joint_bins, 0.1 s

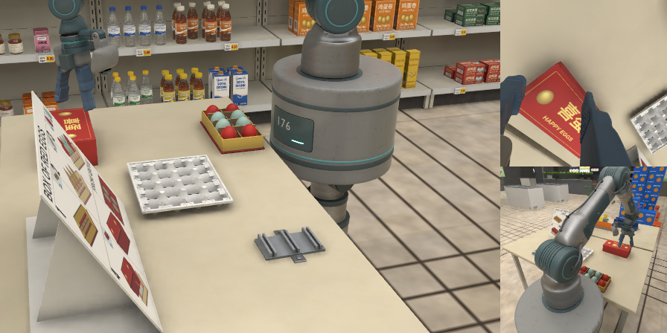R joints 30 50 80 8 57 -50, 584 -291 98, -4 16 -99, -25 95 17, 85. Torso joints 222. Base. Camera 1293 1113 673, -60 -67 -43, -75 66 2

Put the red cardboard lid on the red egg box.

124 134 116 130 132 145 240 128 128 128 128
